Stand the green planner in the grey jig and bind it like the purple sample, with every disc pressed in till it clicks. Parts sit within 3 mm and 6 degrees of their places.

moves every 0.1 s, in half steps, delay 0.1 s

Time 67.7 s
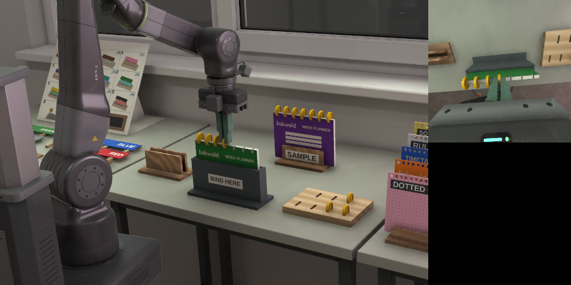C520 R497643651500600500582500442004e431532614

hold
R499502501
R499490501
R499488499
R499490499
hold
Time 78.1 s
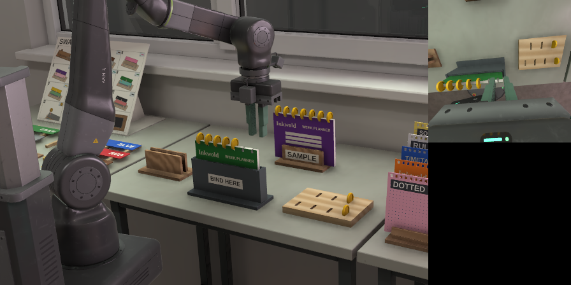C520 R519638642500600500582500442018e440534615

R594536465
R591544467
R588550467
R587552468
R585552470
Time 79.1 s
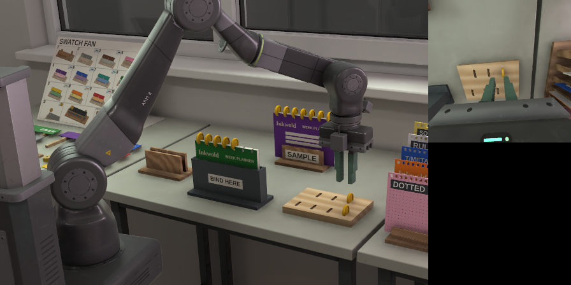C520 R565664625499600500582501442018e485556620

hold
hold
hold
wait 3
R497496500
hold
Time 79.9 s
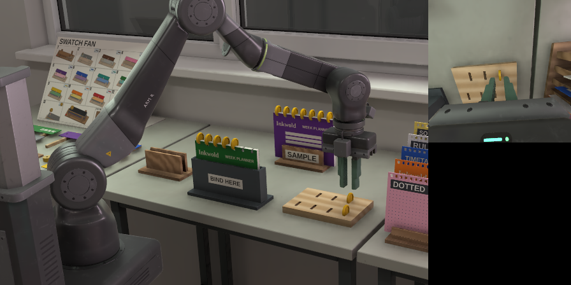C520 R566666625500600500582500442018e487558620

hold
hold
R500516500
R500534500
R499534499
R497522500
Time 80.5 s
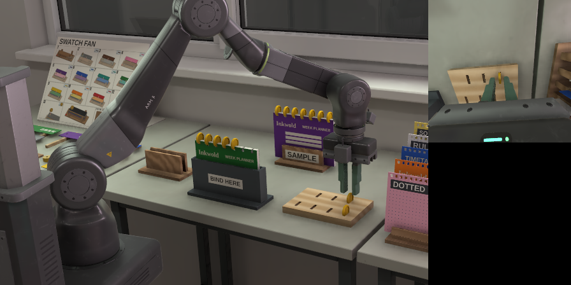C520 R566670625500600500582500442018e489560621

R497510500
hold
hold
R497498500500500500482
hold
R499500499
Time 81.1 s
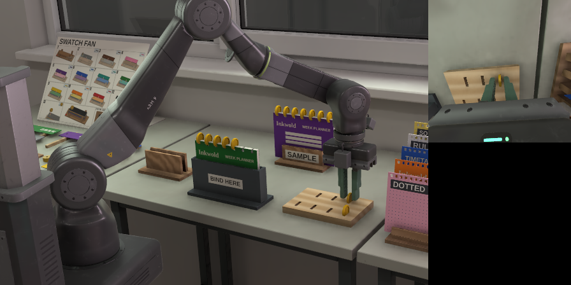C520 R566673625500600500582500442018e490561621

hold
hold
hold
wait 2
R497474500
R494448500
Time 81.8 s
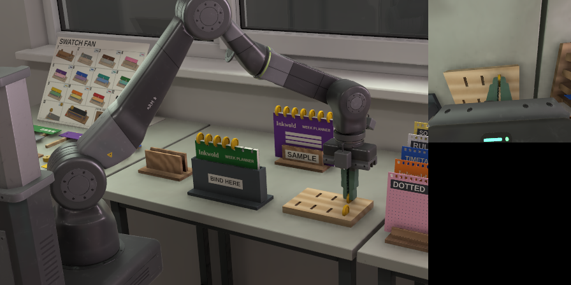C520 R566673625500600500582500442004e490561621

R481424506
R464416511
R441420518
R423434525
R415440527
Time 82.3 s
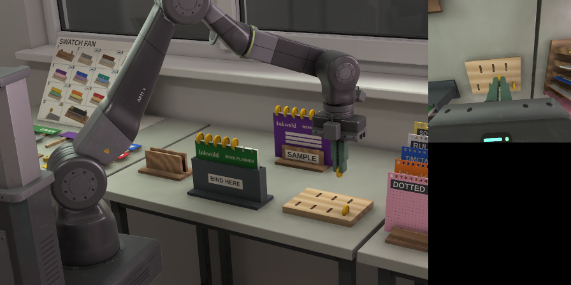C520 R556653628500600500582500442004e473548620

R413442526
R413444526
R413448529
R409458530
R405472531
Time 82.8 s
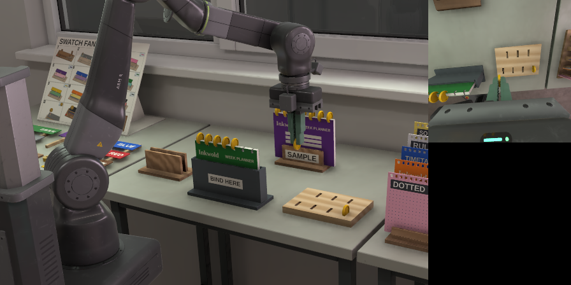C520 R536639635500600500582500442004e455539617

R402490531
R403506530
R421512525
R444510518
R471504510
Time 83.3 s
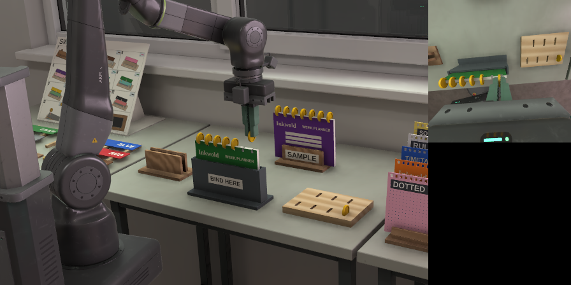C520 R511638643500600500582500442004e436533613

R490500504
hold
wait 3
R500500500
hold
hold
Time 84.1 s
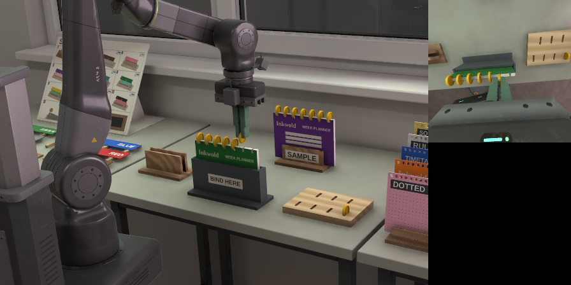C520 R507638644500600500582500442004e434533613

hold
R500510500
R500520500
R500522500
R499518499
R499518499
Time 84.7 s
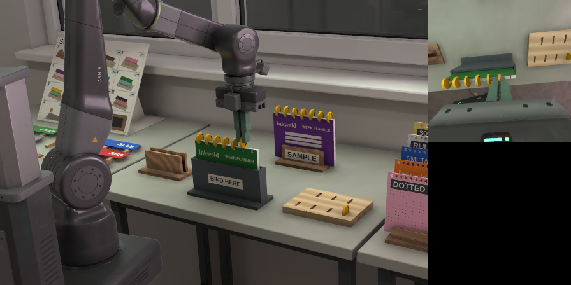C520 R508642644500600500582500442004e436533614

R497516500
R499514501
hold
R497502500
R497490500
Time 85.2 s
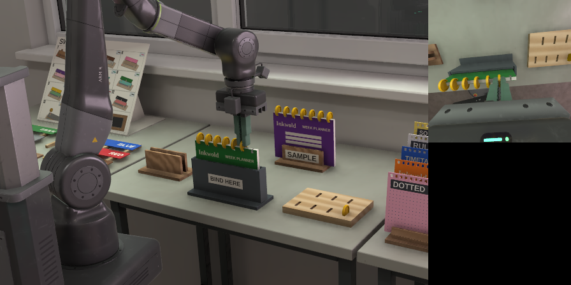C520 R508643644500600500582500442004e437533615

R499488501
R500490500
hold
hold
R497498500
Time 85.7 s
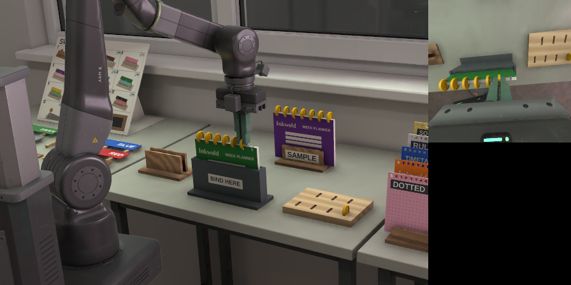C520 R508642644500600500582500442004e436533614

R497500500
R497506500
R499510501500500500514
R500506500
R499502499
hold
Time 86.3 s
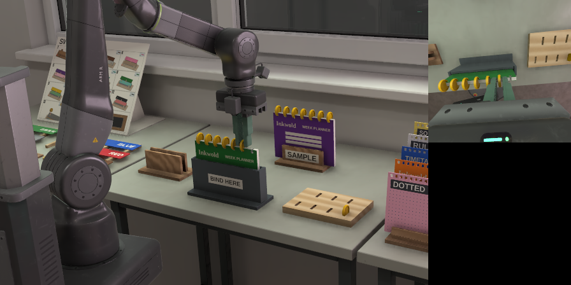C520 R508643644500600500582500442018e437533615

R497496500
R499476501
R504456496
R531464478
R562488458
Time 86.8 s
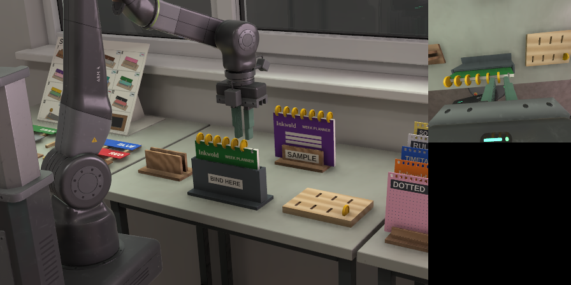C520 R509638643500600500582500442018e435533613

R580512448
R580526445
R578534447
R577540448
R575546449
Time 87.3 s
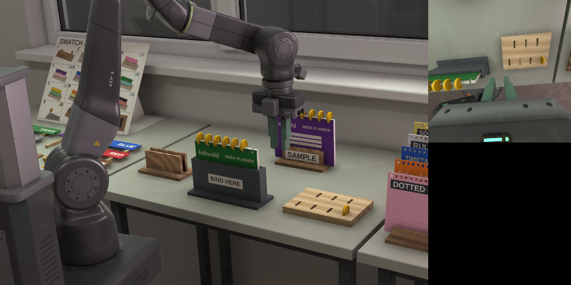C520 R530643629499600500582500442018e450537615

R575548449
R574548451
R574548451
R572546452
R568546453
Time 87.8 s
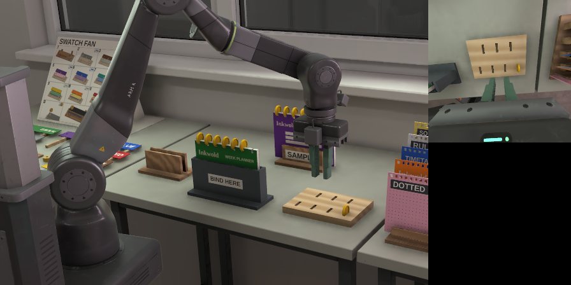C520 R551656616499600500582500442018e471546614

R549544465
R528538480
R509522492
hold
R497498500
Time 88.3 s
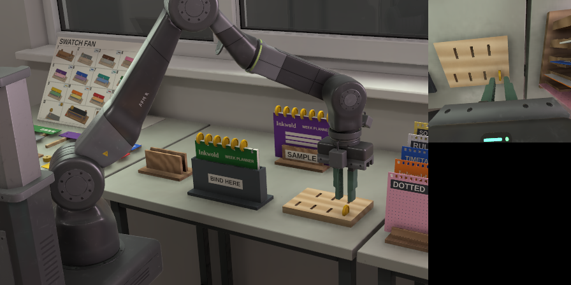C520 R561666609500600500582500442018e484555613

hold
R500500500
R500516500
R497532500
R497532500
R497522500
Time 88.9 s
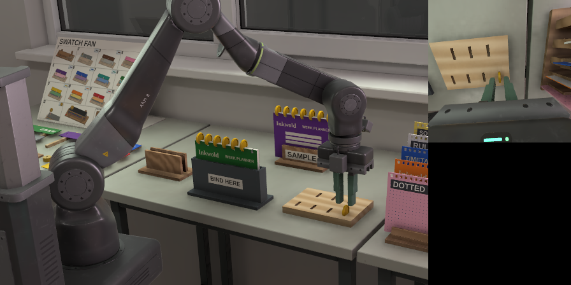C520 R561670609500600500582500442018e486556613

R497510500
hold
hold
R500500500500500500482
hold
R497500500
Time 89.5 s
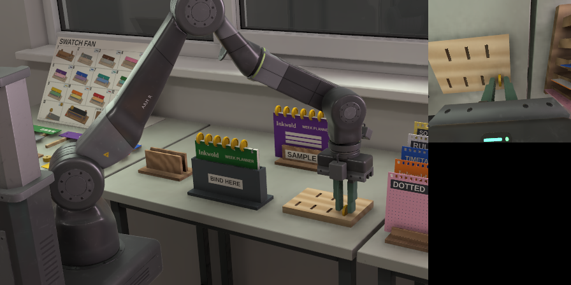C520 R561673609500600500582500442018e488558613

hold
hold
hold
hold
hold
R499470501
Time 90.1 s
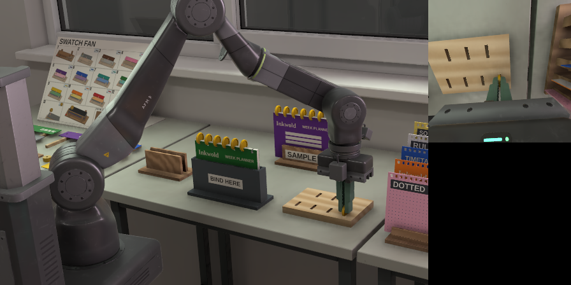C520 R561673609500600500582500442004e488558613

R496442501
R478420511
R459414526
R437420540
R422434551
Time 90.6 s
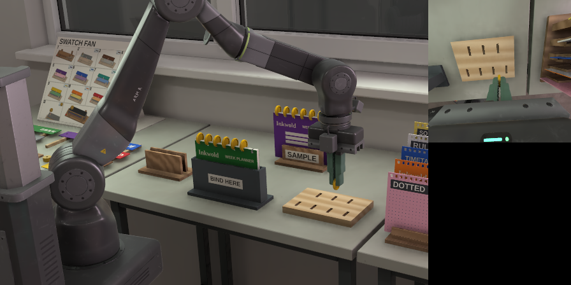C520 R555656613500600500582500442004e478550613

R416442553
R416442553
R415444554
R413450556
R409466557
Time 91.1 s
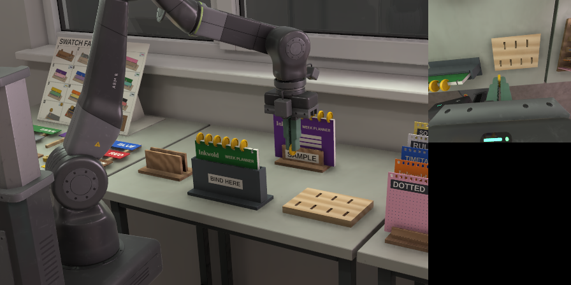C520 R532640628500600499582499442004e454538614

R410486558
R425502548
R445510535
R471508518
R490502506
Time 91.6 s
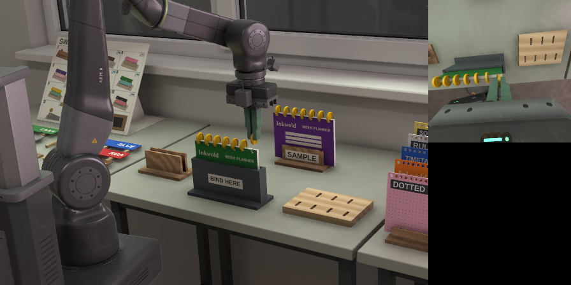C520 R513638640500600499582500442004e438533613

hold
hold
R499510501
R497520500
R497522500
R497518500
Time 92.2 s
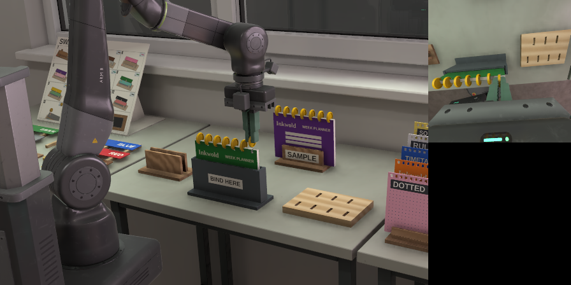C520 R512641640500600500582500442004e439534614

R499516501
R499516501
R497512500
R497512500
R497500500
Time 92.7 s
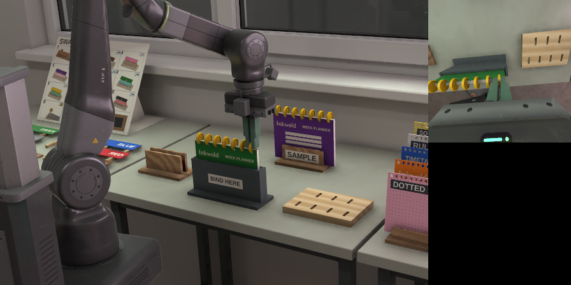C520 R513644640500600500582500442004e440534615

R497490500
R499486501
hold
hold
hold
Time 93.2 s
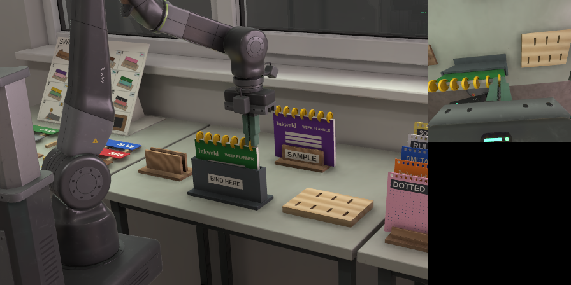C520 R513642640500600499582500442004e439534614

R497504500
R497510500501500501514
R497508500
hold
hold
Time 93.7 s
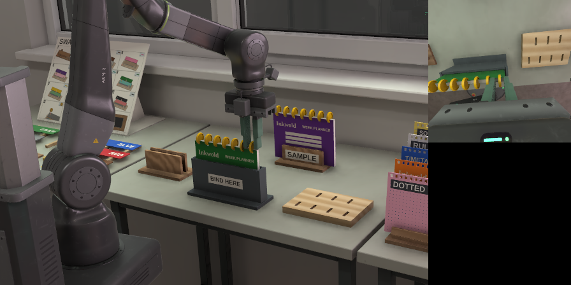C520 R512644640500600500582500442018e440534615

R500496500
R499472499
R493444501
R474422507
R455414510500500500540
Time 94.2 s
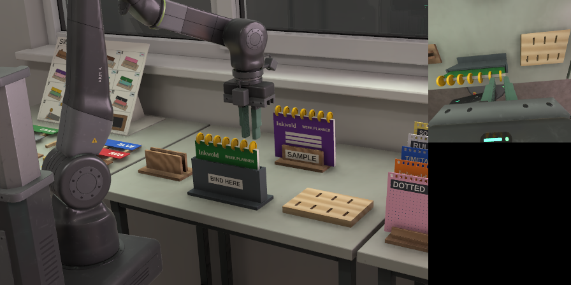C520 R511636641499600500582500442018e437533613

R453424510500500500540
R463446509500500500540
R478472506500500500540
R491490502500500500525
hold
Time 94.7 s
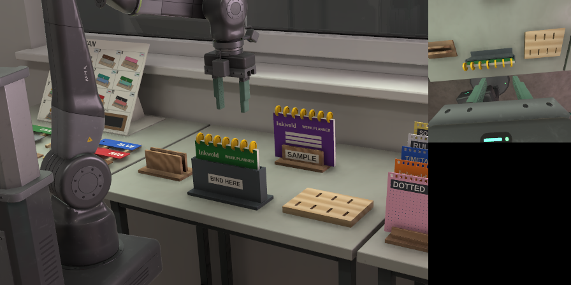C520 R502621643500600500582500442058e424531606

hold
R500500500
hold
hold
hold
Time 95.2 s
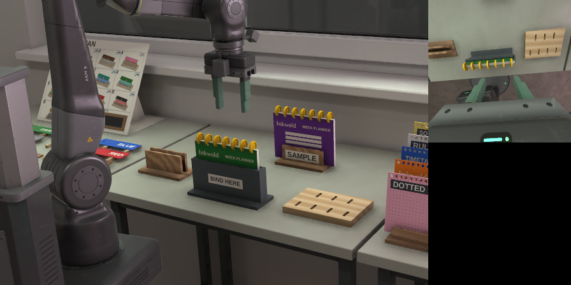C520 R502621643500600500582500442059e424531606

hold
hold
hold
hold
hold
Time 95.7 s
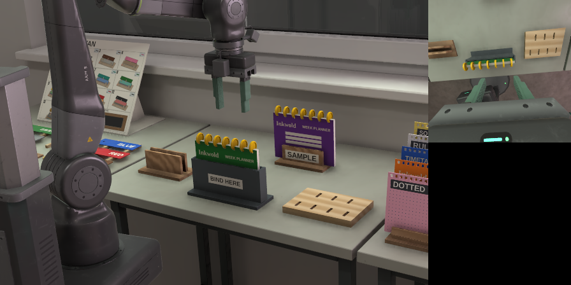C520 R502621643500600500582500442059e424531606

done
